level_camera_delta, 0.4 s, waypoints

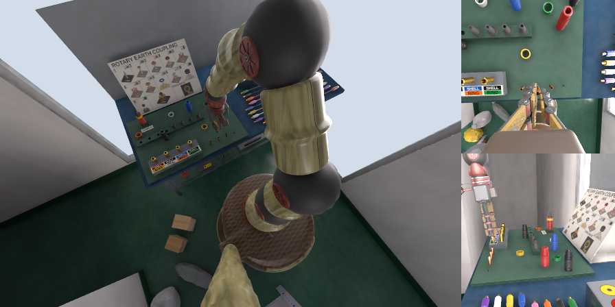R -64 741 486, -4 99 9, 87 -1 49, 6. Camera 1737, 0 91 42, 100 0 0

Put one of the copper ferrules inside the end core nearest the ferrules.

R357486441509469507494
